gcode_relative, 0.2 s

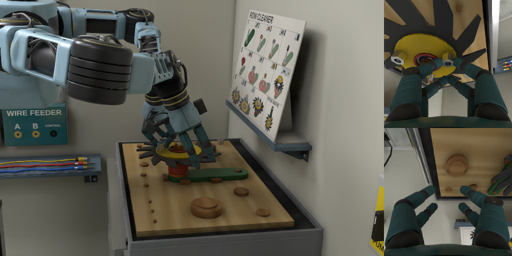R 449 -199 178, 42 0 -91, 0 100 0, 42, tips 19 -29 131, 19 29 131, -19 28 131, -19 -29 131. L 396 51 135, 18 33 -93, -88 47 -1, 13, tips 19 15 130, 19 -15 131, -19 -5 127, -19 6 127. Base. Camera 217 -1198 563, 19 93 -30, 98 -19 4

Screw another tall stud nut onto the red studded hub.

T1 G91 G1 X0.0 Y0.0 Z0.0 A0.0 B0.0 C0.0 S41.3
T2 G91 G1 X4.6 Y-5.4 Z0.1 A0.2 B-0.4 C-23.2 S0.2
